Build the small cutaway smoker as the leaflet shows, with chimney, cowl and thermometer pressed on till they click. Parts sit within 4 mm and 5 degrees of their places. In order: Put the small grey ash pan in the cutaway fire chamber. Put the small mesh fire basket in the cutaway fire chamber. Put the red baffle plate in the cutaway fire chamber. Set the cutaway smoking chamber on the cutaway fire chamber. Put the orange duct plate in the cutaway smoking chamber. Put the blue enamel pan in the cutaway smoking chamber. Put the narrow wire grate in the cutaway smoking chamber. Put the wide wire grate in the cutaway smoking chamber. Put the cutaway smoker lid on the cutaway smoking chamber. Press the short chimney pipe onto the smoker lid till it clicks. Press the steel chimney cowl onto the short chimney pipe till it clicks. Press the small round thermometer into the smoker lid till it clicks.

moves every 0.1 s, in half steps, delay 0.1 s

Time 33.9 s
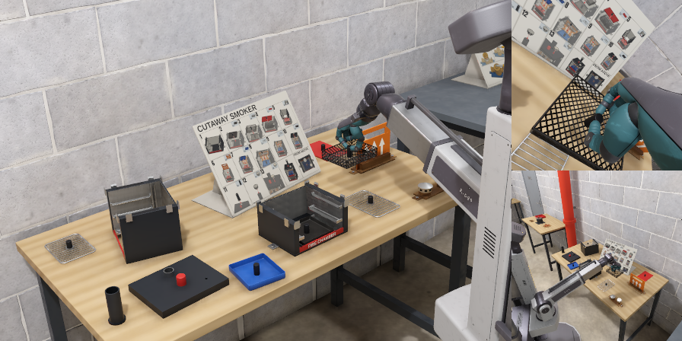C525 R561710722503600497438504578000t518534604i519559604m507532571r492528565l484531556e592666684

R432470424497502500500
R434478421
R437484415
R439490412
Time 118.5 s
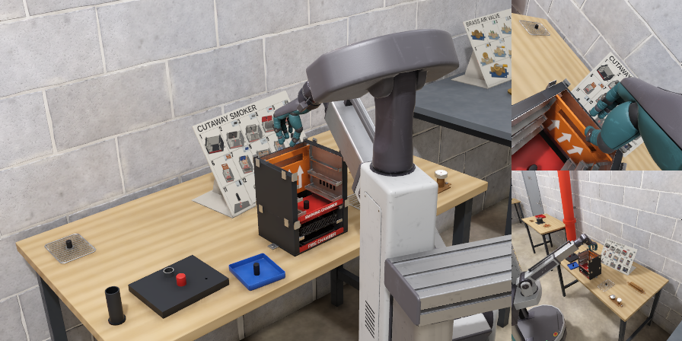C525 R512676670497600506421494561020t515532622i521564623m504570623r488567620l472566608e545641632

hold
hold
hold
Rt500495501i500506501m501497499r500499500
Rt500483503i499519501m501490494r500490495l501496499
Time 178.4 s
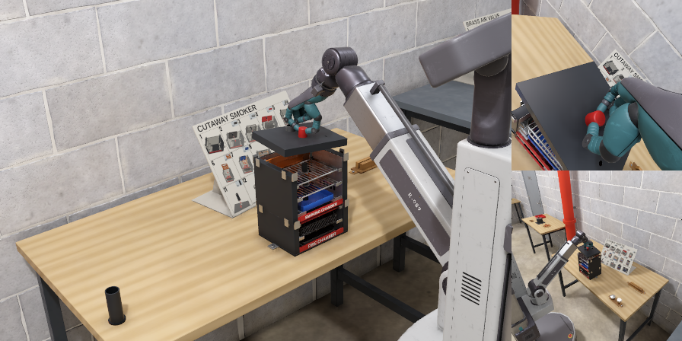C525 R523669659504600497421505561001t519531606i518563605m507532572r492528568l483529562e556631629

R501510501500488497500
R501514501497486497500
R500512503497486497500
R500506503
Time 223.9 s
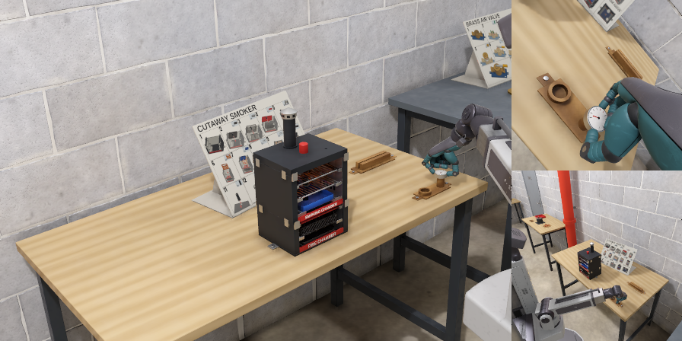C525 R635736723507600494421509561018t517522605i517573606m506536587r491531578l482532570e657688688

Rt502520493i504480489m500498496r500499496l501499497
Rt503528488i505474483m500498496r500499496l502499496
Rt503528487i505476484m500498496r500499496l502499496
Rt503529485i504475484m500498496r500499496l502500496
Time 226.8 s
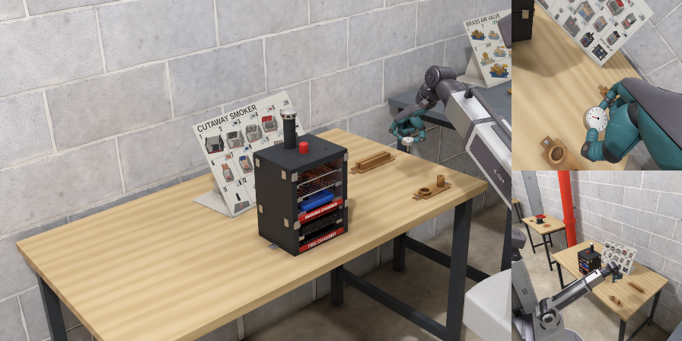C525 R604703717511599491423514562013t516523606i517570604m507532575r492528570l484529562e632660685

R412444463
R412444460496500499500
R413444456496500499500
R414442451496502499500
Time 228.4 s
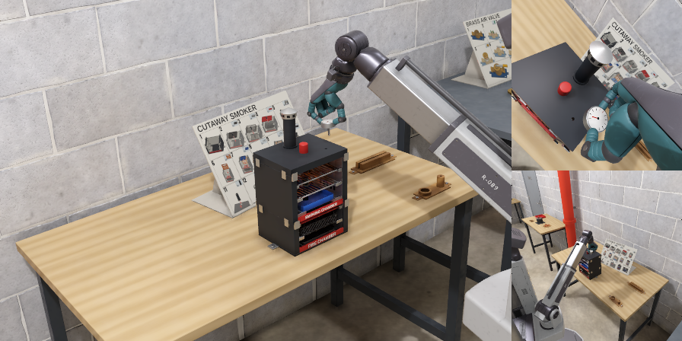C525 R539668665518597482427525563013t516523606i517570604m507532575r492528570l484529562e572625649

R495526490
hold
hold
hold
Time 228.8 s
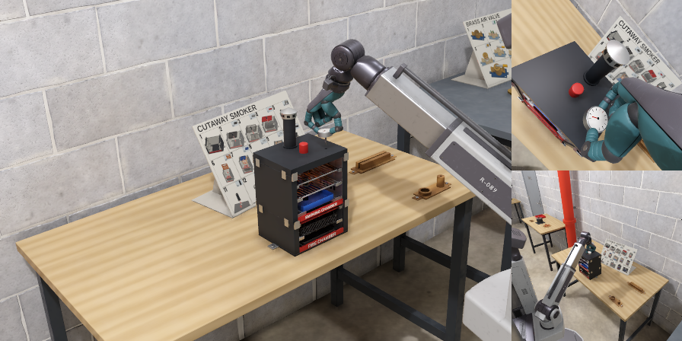C525 R538672663518597482427526563013t516523606i517570604m507532575r492528570l484529562e570629645

hold
hold
R502500504
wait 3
R501502501503500506500
R503504500508500510500
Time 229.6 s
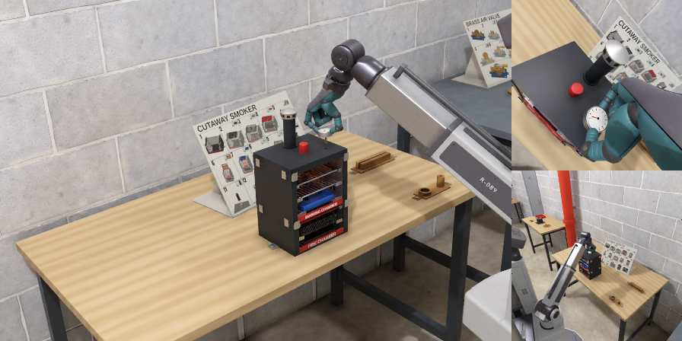C525 R538672663518597482427525563013t516523606i517570604m507532575r492528570l484529562e570629646

R506506500510500509500
R506506500510500509500
hold
R501502501503500503500
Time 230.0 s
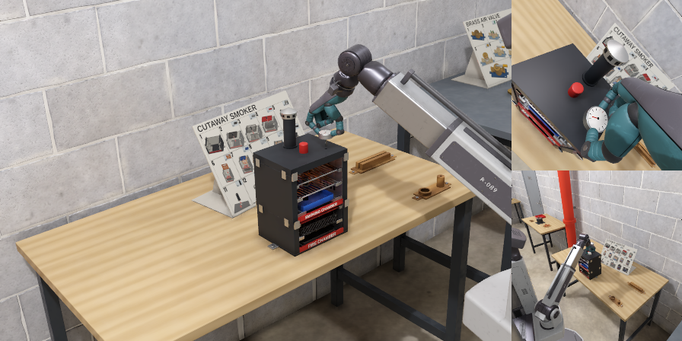C525 R538674662511599489425516565013t516523606i517570604m507532575r492528570l484529562e574632642

hold
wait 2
R502502504
R500504503
R500508503
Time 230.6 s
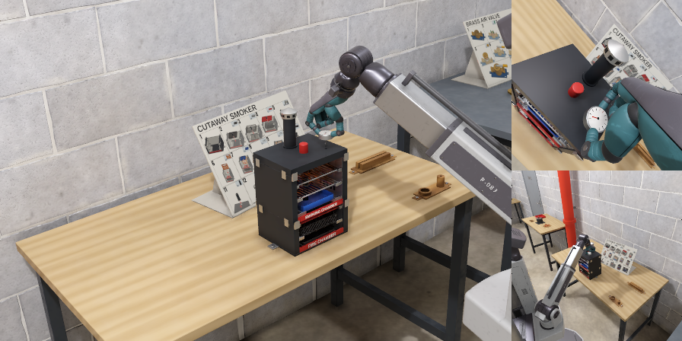C525 R538674663511599489425515565013t516523606i517570604m507532575r492528570l484529562e574633641

R501510501
R503512503
R503512503
R502512504
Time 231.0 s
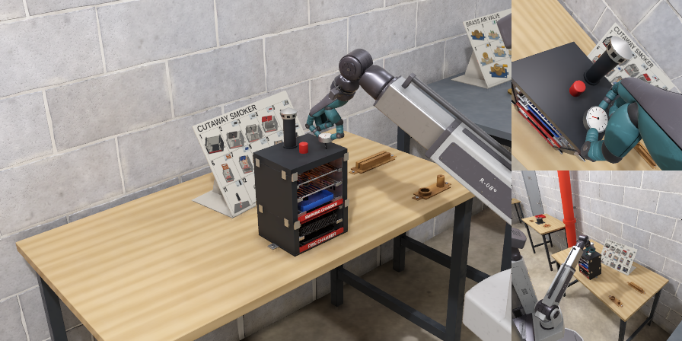C525 R538676662511599489425515565013t516523606i517570604m507532575r492528570l484529562e574635641

R500510503
R501510501
R501512501
R500512503
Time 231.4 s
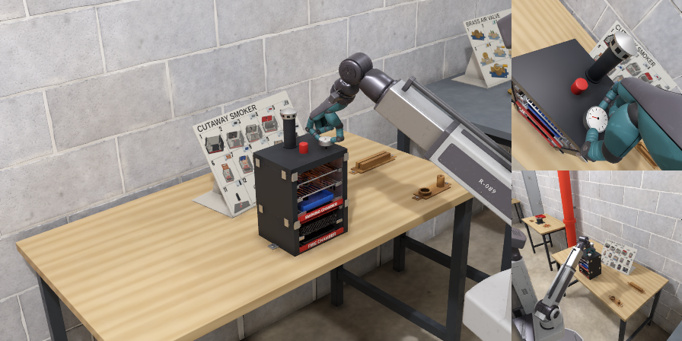C525 R538678662511599489425515565013t516523606i517570604m507532575r492528570l484529562e574637641

R500512503
R502512504
R503512503
R501508501
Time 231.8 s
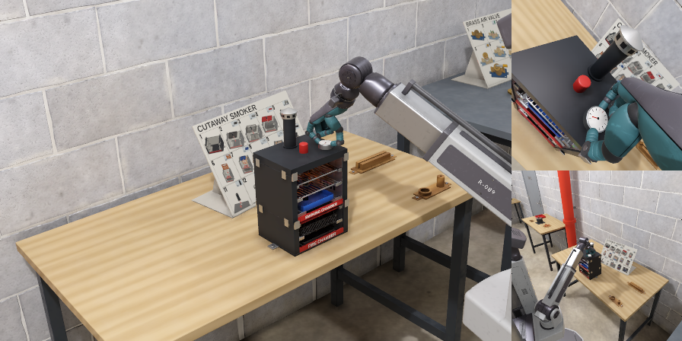C525 R538681663511599489425515565013t516523606i517570604m507532575r492528570l484529562e575639641

R500500503
hold
hold
hold
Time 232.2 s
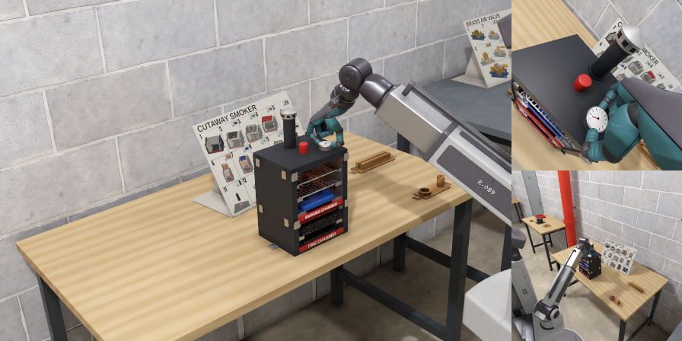C525 R538682663511599489425515565013t516523606i517570604m507532575r492528570l484529562e574640641

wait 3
R501504501
R501510501
R500516503
R502520504
R502522504
R500524503
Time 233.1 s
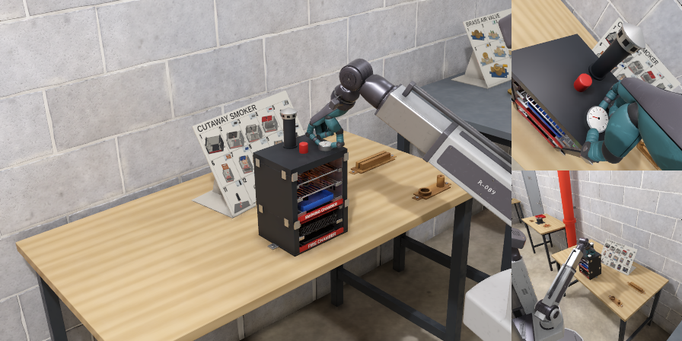C525 R538682662511599490425515565013t516523605i517570604m507532575r492528570l484529562e574641641

R500526503
hold
R501524501l499500503
hold
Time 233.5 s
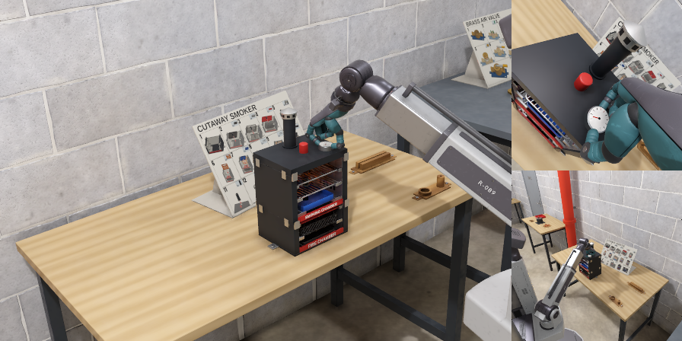C525 R538683663510599489425515565014t516522605i518569602m507532575r492528570l484529562e574641641

Rt503525490
Ri504482492
R500500503500500500500t502516495i502490497m499504511r499503508l500503507
R499504501t501505499i499499502r499502507l500503506
R500510500t500509497i498495500m499502504r500501501l501502501
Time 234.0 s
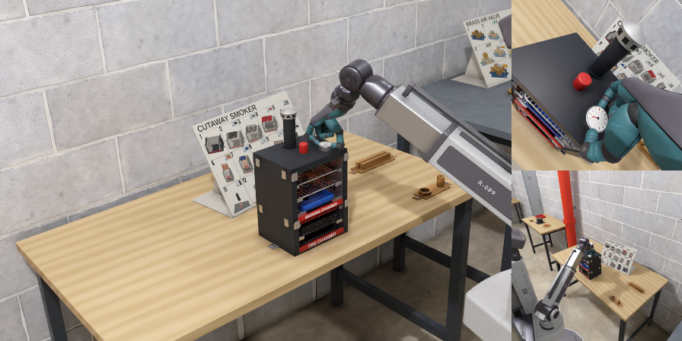C525 R538682663510599489426515565015t517522605i520570603m507534581r492530574l482530567e574641641

R503506500t501511496i500492498m500498496r500499496l502500496
R503500503499500499500m500498496
R501500501m500499496r500499496l502500496
R501500501m500499496r500499496l501500496
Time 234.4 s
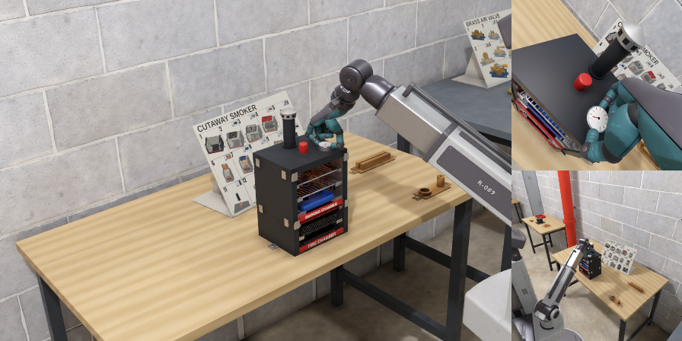C525 R538682663510599489425515565015t516522605i518571604m506533580r492530572l483531564e575641641

hold
Rm501499496r500499496l501500497
Ri501490497m501499496r500499496l501500497
R503498503
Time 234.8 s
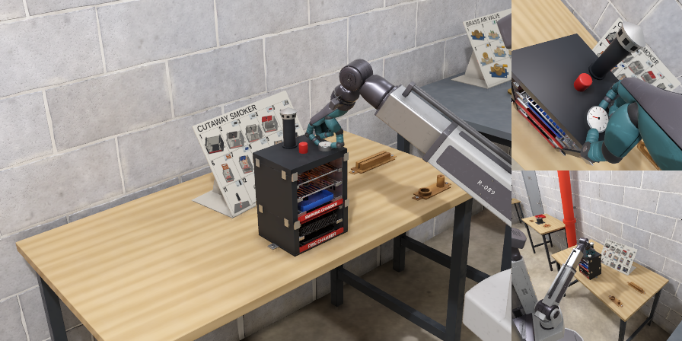C525 R538682662510599489425515565014t516523605i518571604m507532575r492528568l483531559e575641641

R503496503m500500497r500500497l500500498
R503496503
hold
Rt500510497i502489496m500500498r500501498
hold
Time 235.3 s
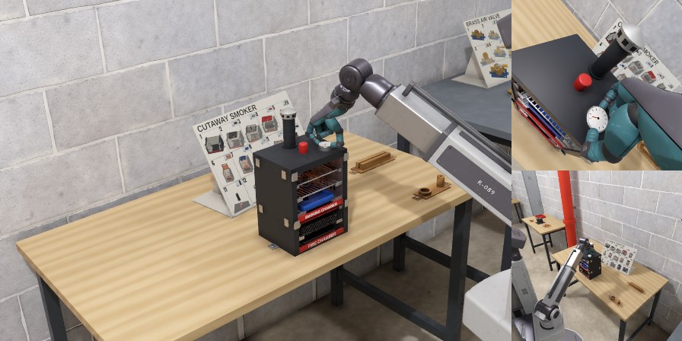C525 R538682662511599489425515565014t516523605i517571604m507532571r492529564l483530557e575640641

Rt500508497i502491496
Rt500503499i500496499m500500501r499500500
Rt500499500i499500500r500499501
Ri500501500
Rt500499500i500501500
Rt500499500
Rt500498501i500502500
Rt499494502i499506501m500501504r500501502l500500502
Rt499491504i498510506m499502509r499501506l500501508
Rt498489509i498511511m499502510l500500506
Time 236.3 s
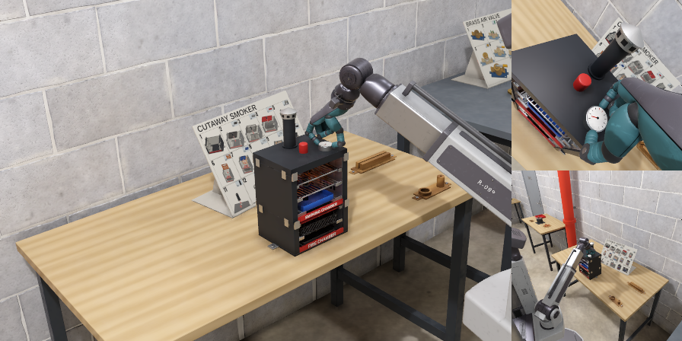C525 R539682663511599489425515565020t516519606i517576605m507532572r492528566l483530557e575640641

R500502503t499491511i499515515m499503509r499502508l500500506
Rt501493510i500511513m500502507l500501506
Rt500496506i500507508r500502504l500501506
Ri501509502r500501503l500502505
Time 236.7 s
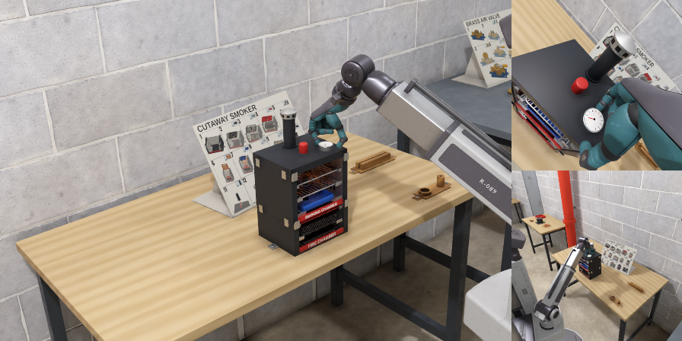C525 R539678662508599491425513565034t515507618i516576621m506535584r491530575l482531565e575638641

R500528503i501511500m500501501l500501502
R500510503i500515499l500501502
R503486500i500518498
R516462479i499519498
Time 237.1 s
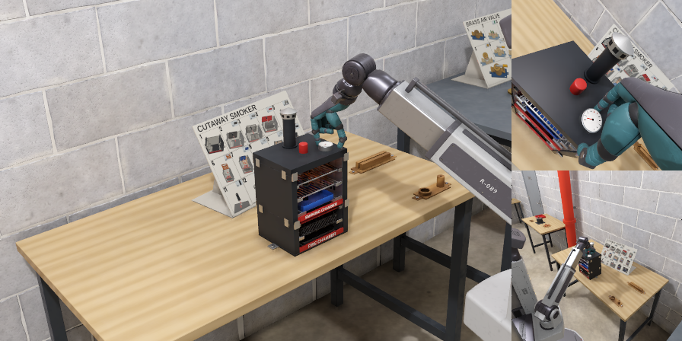C525 R539678663508599491425512565037t515505621i517577623m506536586r491531578l482532569e575637641

R538444453i499507498
R558454431i499499499
R564472421
R560484425
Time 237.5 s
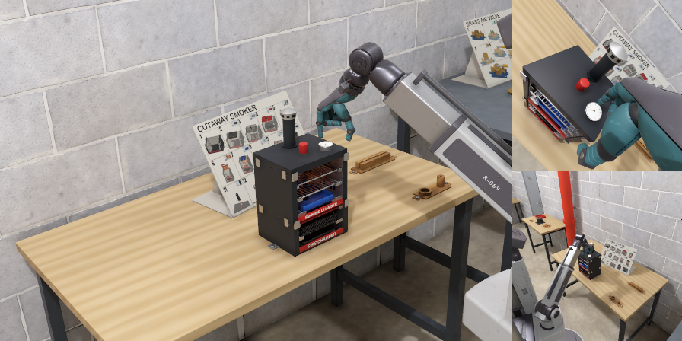C525 R545669654510599490425514565045t515505621i515593621m506536586r491531578l482532570e581630634

R551490438i500499500
R532494465
hold
hold
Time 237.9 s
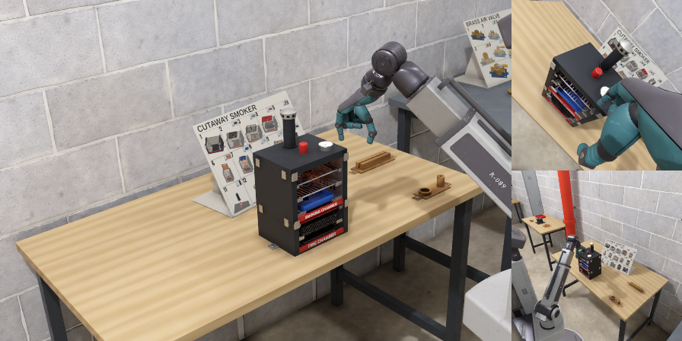C525 R555667641510599490425514565044t515505621i515590621m506536586r491531578l482532570e590629622

R500500503
hold
hold
hold
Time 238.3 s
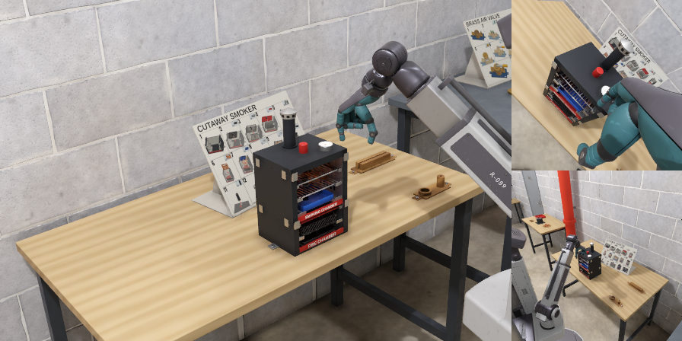C525 R555666641511599489425515565044t515505621i515590621m506536586r491531578l482532570e590629622

hold
hold
hold
hold
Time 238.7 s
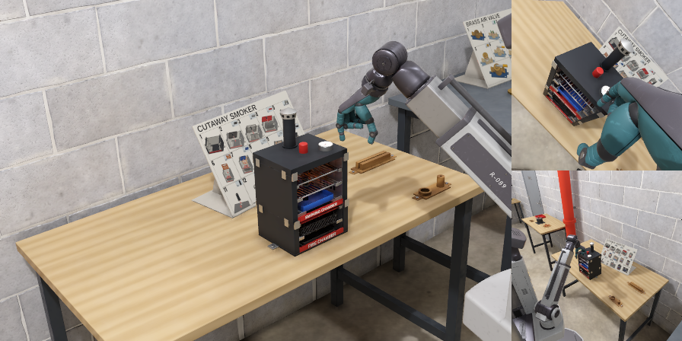C525 R555666641511599489425515565044t515505621i515590621m506536586r491531578l482532570e590629622

hold
